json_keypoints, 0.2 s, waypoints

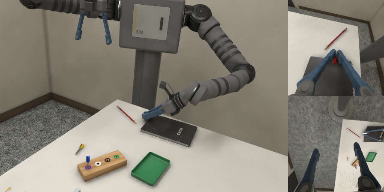R 354 -217 324, 0 0 -100, 13 99 0, 124. L 425 44 28, -23 -72 -65, -95 31 -1, 4. Camera 1349 80 574, -90 -5 -44, -10 99 9
{"right": {"points": [354.5, -217.5, 443.8, 345.1, -288.7, 323.7, 363.9, -146.0, 323.8]}, "left": {"points": [452.6, 130.5, 106.7, 413.8, 47.3, 28.3, 437.0, 39.8, 28.7]}}

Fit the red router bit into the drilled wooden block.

{"right": {"points": [354.4, -217.5, 443.8, 345.0, -288.8, 323.7, 363.8, -146.0, 323.8]}, "left": {"points": [454.1, 121.1, 133.6, 422.9, 43.3, 47.1, 441.5, 36.1, 49.3]}}
